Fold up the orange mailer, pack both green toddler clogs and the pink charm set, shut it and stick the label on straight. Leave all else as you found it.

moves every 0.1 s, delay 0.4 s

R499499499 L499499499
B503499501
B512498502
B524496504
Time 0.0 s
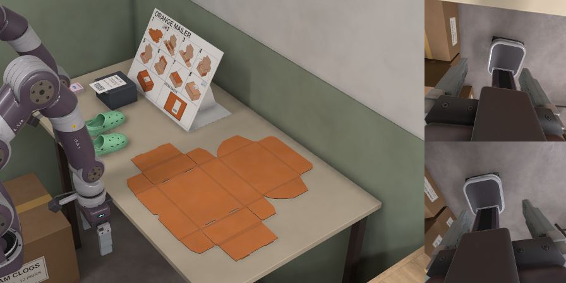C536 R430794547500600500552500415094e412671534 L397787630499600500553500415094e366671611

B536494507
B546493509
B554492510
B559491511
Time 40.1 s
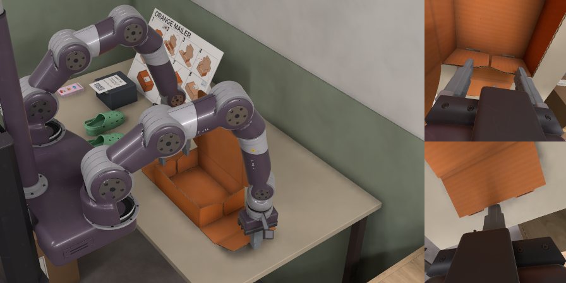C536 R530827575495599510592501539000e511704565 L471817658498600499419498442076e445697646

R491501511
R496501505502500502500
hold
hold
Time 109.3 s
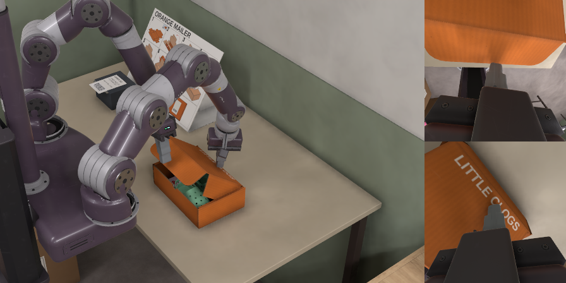C536 R508808640488598517599511509000e486698597 L469792621513597481556477421000e428674627

R497505498 L508516505
R497506498 L507513505
R497507498 L504512503
R497507498 L500512500
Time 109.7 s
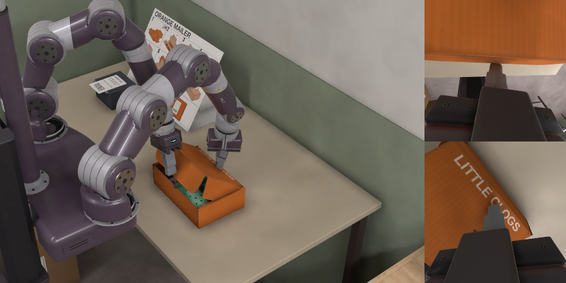C536 R507809639488598517599511509000e486698597 L472803622513597480556476421000e436684629

R497508498 L498510498
R497508498 L496507497
R497509498 L494504496
R497510498 L494501496
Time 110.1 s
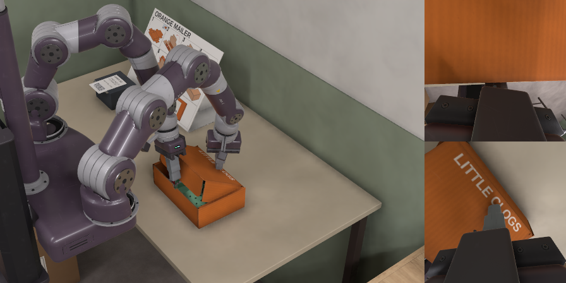C536 R507810639488598517599511509000e486699597 L474809624513597480556476420000e439690630

R498510498 L494499496
R498510498 L494499496
R498508499 L494499496
R499506499 L495499497
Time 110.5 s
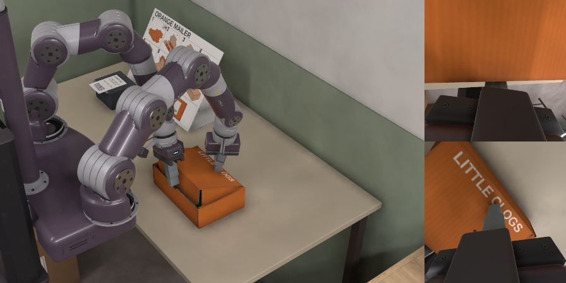C536 R506812638488598517599511509000e486700597 L472813623514597480556476421000e439693630

R499506499 L496500497
R499507499
L499499499
hold
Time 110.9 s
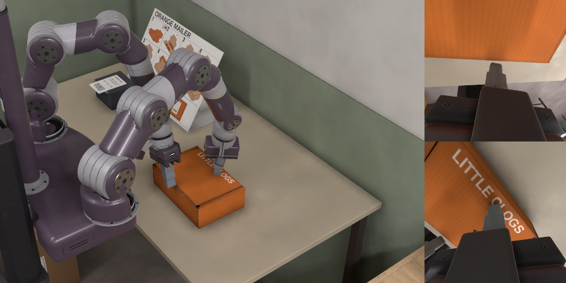C536 R505814638488598517599511509000e486701598 L470813621514597480556476421000e437692629

hold
hold
R499500499 L492492511505496503524
R499495499 L484485522510492505500
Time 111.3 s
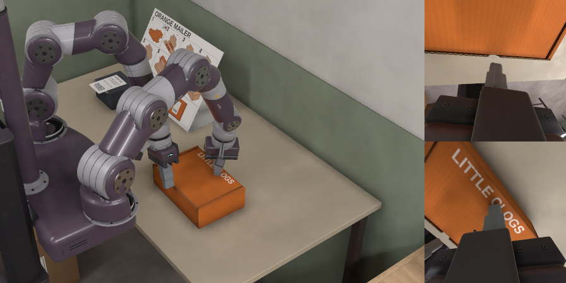C536 R505815638488598517599510509000e486702598 L469813621514597480556476421000e437692628

R498490498500501500500 L480482528513490506500
R497482493499508499500 L478481536514488502500
R495478487497517499500 L479482545515485497500
R494477485496521499500 L487487549513484491500
R495479486496520499500 L495494548510485487500
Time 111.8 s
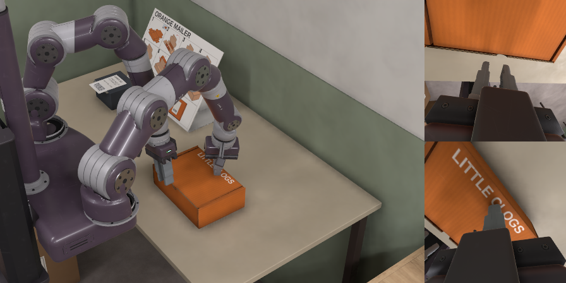C536 R506814638488598517599511509000e486701598 L466810625511599487561483422024e437687629

R495478486496520499500e495489496 L499497551508485485500e466512514
R495477484496522499500e490477491 L501497555508484483500
R496480486496519499500 L500497559508483482500
R498489492498510500500 L495496559507483482500
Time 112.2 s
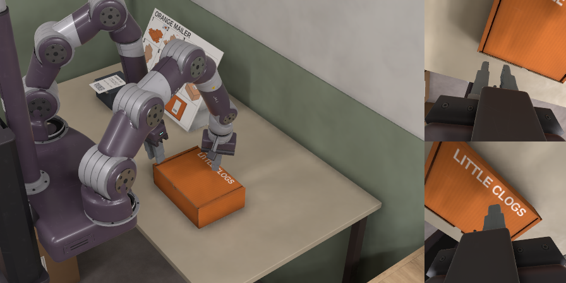C536 R504806634493598516599509489000e483692594 L460803643515598508575494434024e433678633

R499497497 L489497559505484482500
L484497557502486482500
L479498554499488482500
L475498552497489479500
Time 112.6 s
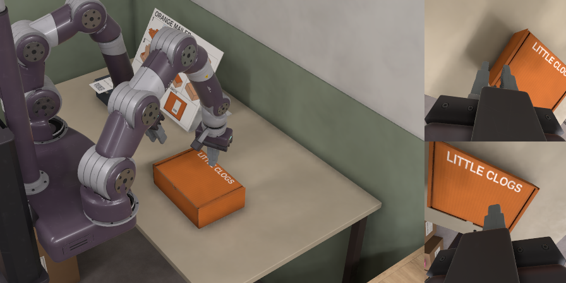C536 R502797628499599513592506460000e478683590 L460802666534591524585480451024e420684639

L472498550496489478500
L471498550495489480500
L472499549495489483500
L472499549496489484500
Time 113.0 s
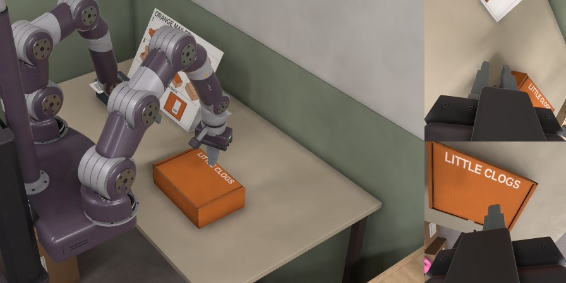C536 R502797628498599512590507458000e478682590 L455801690551579534585459469024e412689653

L472498550496489484500
L472498550496490485500
L472498549496490485500
L472497550496489485500
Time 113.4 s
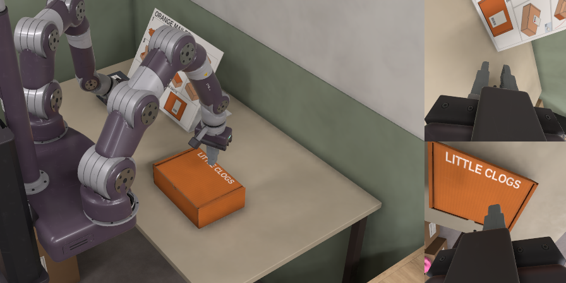C536 R502797628498599512590506458000e478682590 L443801711566565537573434485024e400697671

L472497550496489485500
L472497550496489485500
L472498550496489485500
L472497550496489484500
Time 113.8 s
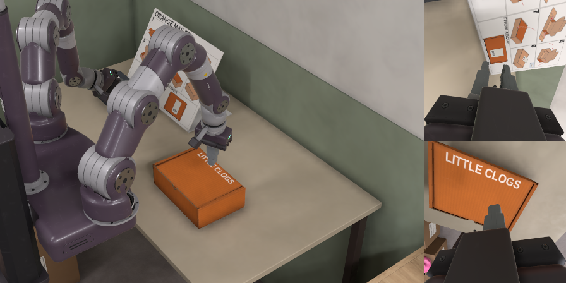C536 R502797628498599512590506458000e478682590 L432801732574552543557418500024e388706682

L477497539497491487500
L487498520
L496498505
L500497499501498500500
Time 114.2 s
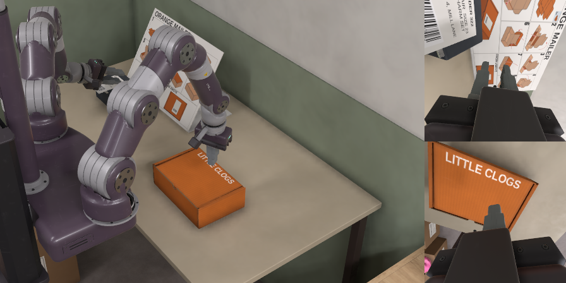C536 R502797628498599512590506458000e478682590 L420800754577538551537408514024e379718690

hold
hold
hold
hold
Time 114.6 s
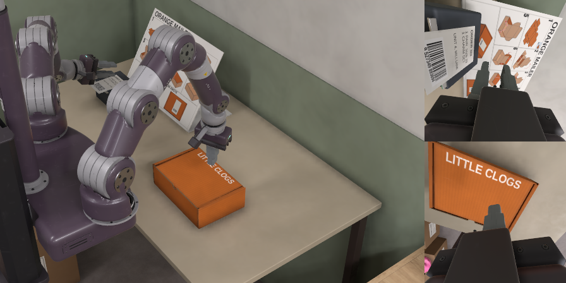C536 R502797628498599512590506458000e478682590 L414800765577531556525405519024e375725693

R499499498 L500498499
hold
hold
L500498499
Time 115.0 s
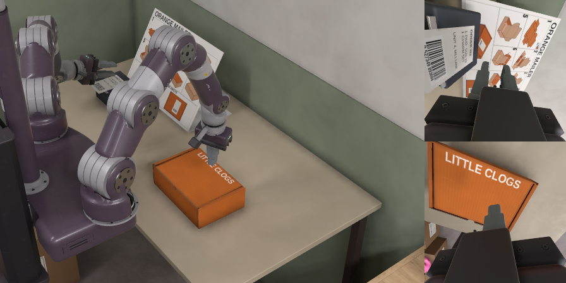C536 R502797628498599512590506458000e478682590 L414800765576531557524405519024e375725692

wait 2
B492502499
B477505498
B462508497
R493495496500500499500 B453510496
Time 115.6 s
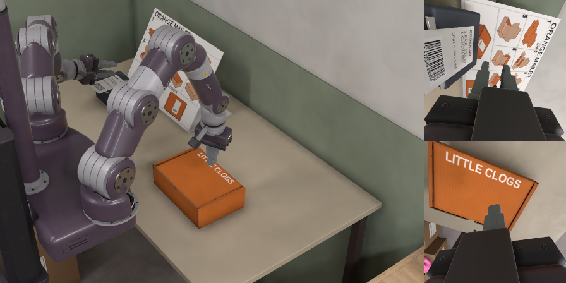C536 R502797628498599512590506458000e478682590 L414800765576531557525405519024e375725693

B451511496
R501500499 B456510496
B469507497
B485503499
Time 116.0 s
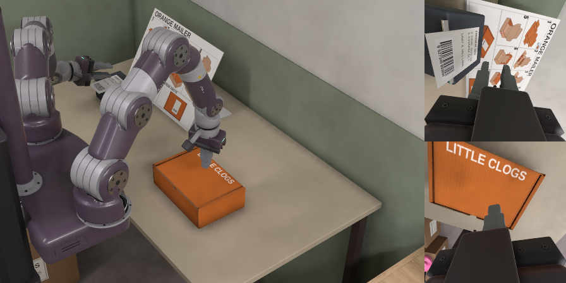C536 R495797624498599511590507457000e470682586 L408800762576531557525405519024e368725689

hold
hold
hold
hold
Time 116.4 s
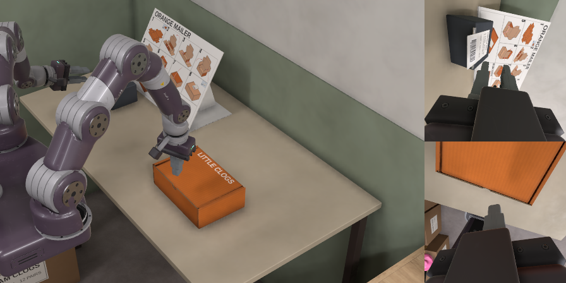C536 R476796615499599511590506456000e453682578 L391799753577530556524405518024e352725682

hold
hold
hold
hold
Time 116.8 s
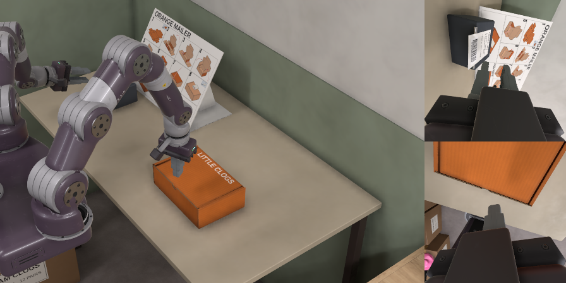C536 R478797615498599511590506456000e453682578 L392800754577531556525405518024e352725682

L501512501505500494500
L501525502510500487500
L501533502511500484500
L503531503511499485500
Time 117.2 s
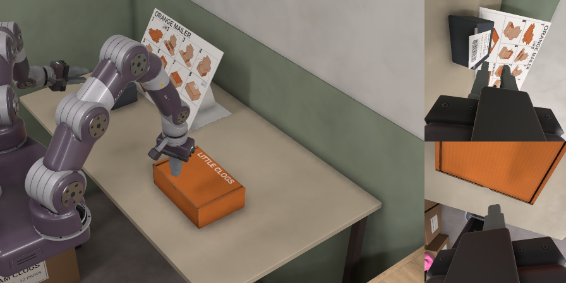C536 R477797615499599511590506456000e452682578 L391800754577531556525405518024e352725682

L511523506508499489500
L517513509505499494500
L514504508502499497500
L508500504
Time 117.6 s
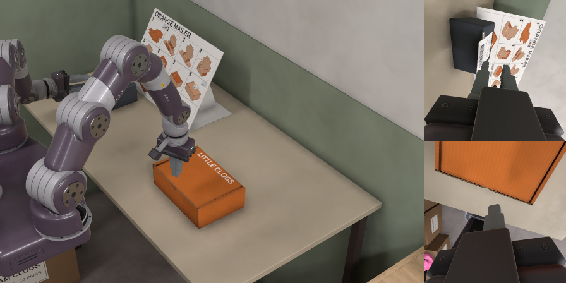C536 R477797615499599511590506456000e452682578 L392808755580514558511401508024e351743683

L503498501
hold
hold
hold
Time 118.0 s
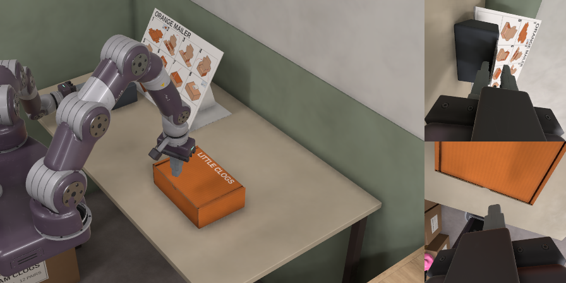C536 R477797615499599511590506456000e452682578 L398816759581501559500400500024e354762681

hold
hold
hold
L499498498
hold
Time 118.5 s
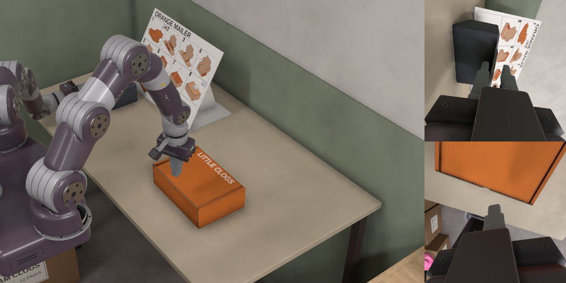C536 R477797615499599511590506456000e452682578 L398816760581500559500400500024e355762681

hold
hold
L500498499501500500476
hold
L500499498
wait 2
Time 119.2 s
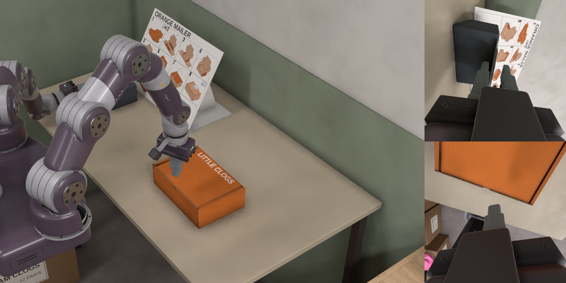C536 R477797615499599511590506456000e452682578 L398816759581500559500400500024e355762681

hold
L500497498
L499494499
L496486497
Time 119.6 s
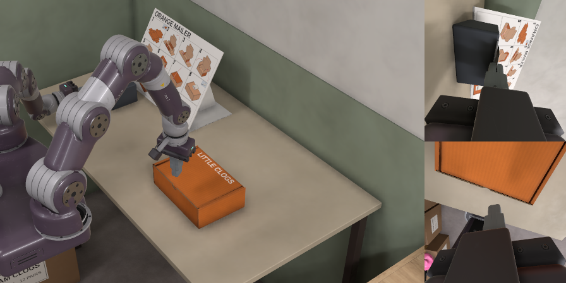C536 R477797615499599511590506456000e452682578 L398816759580500559500400500000e355762681

L491476492
L494472483
L503474473
L516482464499501501500
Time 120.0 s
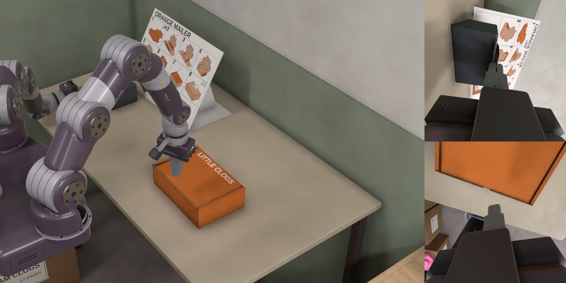C536 R477797615499599511590506456000e452682578 L398814760581500559500400500000e355762681

L526491457
L532496454500501501500
L533498453500501501500
L533498454
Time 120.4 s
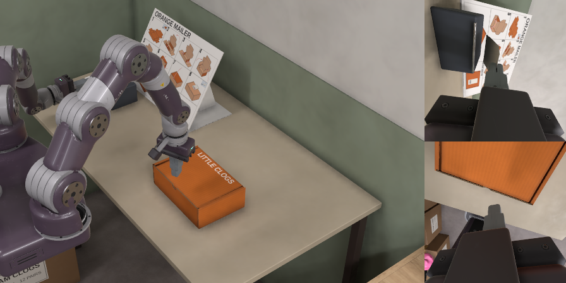C536 R477797615499599511590506456000e452682578 L397805751580500560500400500000e354746682

L533498453499502501500
L533498452
L533497452
L533498453500501501500
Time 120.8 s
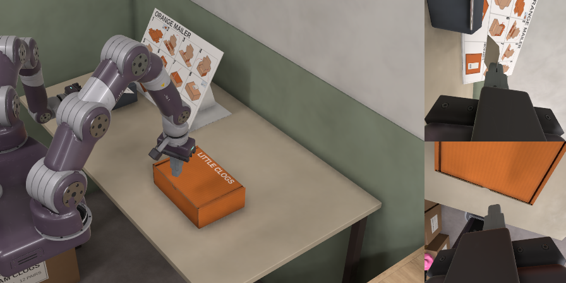C536 R477797615499599511590506456000e452682578 L410803733580503560503400502000e362736680

L533498452
L533498452499501500500
L533498453499501500500
L533499453500501501500
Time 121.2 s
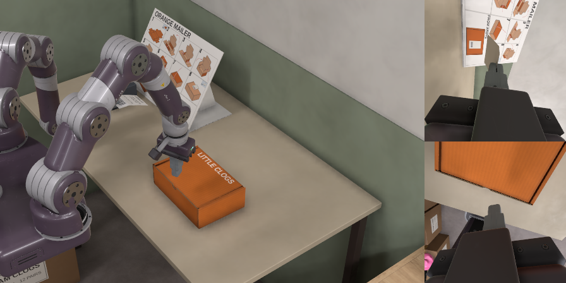C536 R477797615499599511590506456000e452682578 L424803714581505559504400503000e374732675

L532498453500500501500
L532498453
L532498453499501501500
R505499503500503500500 L532498454
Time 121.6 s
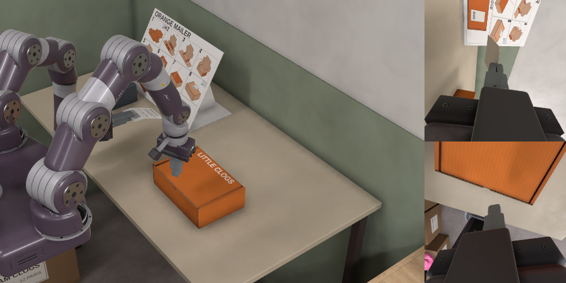C536 R477797615499599511590506456000e452682578 L438802694581507558506400504000e391730667

R515498512500508500500 L532498454
R524497518500512500500 L532499453499500501500
R526497520500514500500 L532499454
R526497521501514500500 L531498454499501501500
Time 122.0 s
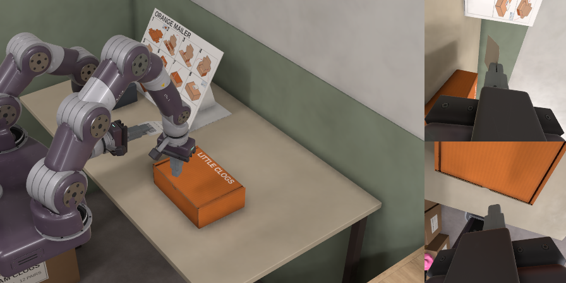C536 R477797615499599511590506456000e452682578 L452802675581509558508400505000e410729650

R525497521501514500500 L531498454499501501500
R525497520500514500500 L531498454
R526497520500514500500 L531498454499500501500
R526497520501513500500 L530499455499500502500
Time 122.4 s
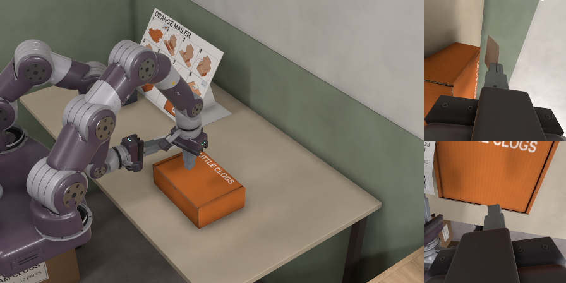C536 R488796623500599511580506441000e456687580 L466802656581511558509401506000e423728626

R526497521501513500500 L531498454499501502500
R519498516500511499500 L524498464499501501500
R509499508 L511498482
L501499496
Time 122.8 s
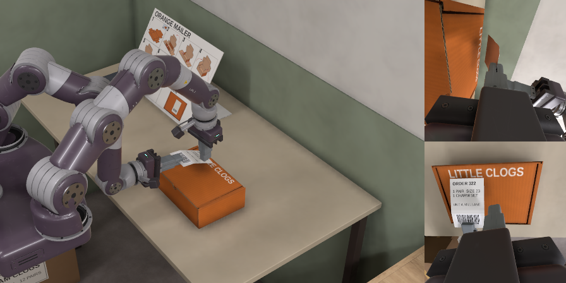C536 R499795631502599510566507425000e460694584 L479801637581512557510401507000e427726605

hold
hold
hold
hold
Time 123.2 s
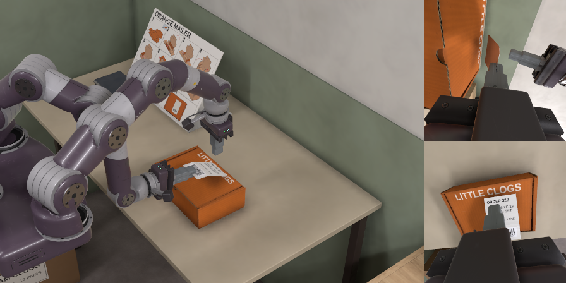C536 R506795636503599510557506418000e464702587 L488801625581514557511401507000e428726594

R499499501 L499500502
hold
hold
hold
hold
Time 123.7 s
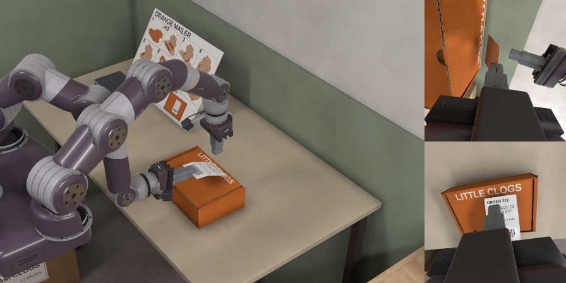C536 R506795637504599510557506418000e463702587 L487801625581514557512401508000e428726594

R497508499501500501500 L494504502500499500500
R496517500502500502500 L490509504500498500500
R496521500503500502500 L492513503
R497521500503500502500 L496516500
R497521499503499501500 L497517499
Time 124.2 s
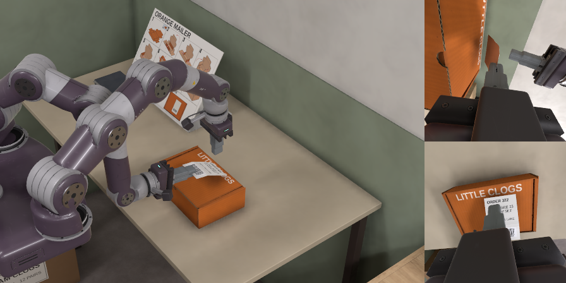C536 R506795637504599510557506418000e463702587 L487801625581514557512401508000e428726594

R497520500503500501500 L498516499
R497521500 L498510499
R498521500
R498515499
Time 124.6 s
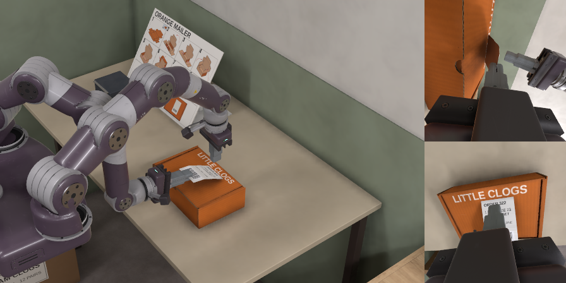C536 R505803637501599514557511418000e465707587 L485807626580514558511401508000e428731594

R499508500
R499504500
R499503500
hold
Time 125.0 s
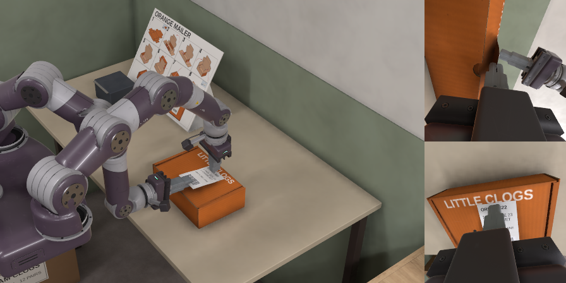C536 R504813637499599516557514419000e467712588 L484812626580514558511401508000e428736594

hold
L499498500500500500514
L497496498500501500500
L487496491499505500500
